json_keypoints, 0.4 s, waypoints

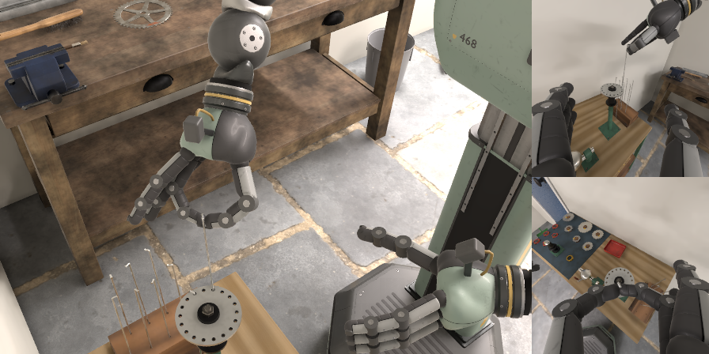R 689 17 1233, 53 45 -72, 64 -77 -1, 0, tips 0 -9 129, 23 81 144, 0 5 131, -23 81 144. L 554 175 1193, 68 -70 -20, -71 -70 3, 126, tips 0 76 145, 23 -74 147, 0 -74 147, -23 -74 147. Base. Camera 867 410 1761, -40 -57 -72, -83 56 1
{"right": {"points": [625.0, -36.4, 1319.2, 682.7, 25.1, 1233.2, 695.4, 9.7, 1233.0], "thumb": [0.0, -9.4, 129.1], "index": [23.0, 81.0, 144.1], "middle": [0.0, 4.9, 130.9], "ring": [-23.0, 81.0, 144.1]}, "left": {"points": [472.3, 259.6, 1216.7, 502.2, 124.1, 1194.8, 606.3, 226.5, 1190.5], "thumb": [0.0, 75.7, 144.9], "index": [23.0, -74.1, 146.5], "middle": [0.0, -74.1, 146.5], "ring": [-23.0, -74.1, 146.5]}, "base": [0.0, 0.0, 0.000]}

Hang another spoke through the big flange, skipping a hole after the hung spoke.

{"right": {"points": [623.6, -36.4, 1225.9, 681.4, 25.2, 1140.1, 694.1, 9.8, 1139.9], "thumb": [0.0, -3.4, 125.2], "index": [23.0, 80.7, 144.2], "middle": [0.0, -5.3, 124.5], "ring": [-23.0, 80.7, 144.2]}, "left": {"points": [472.1, 259.9, 1216.8, 502.0, 124.4, 1194.9, 606.1, 226.8, 1190.6]}}
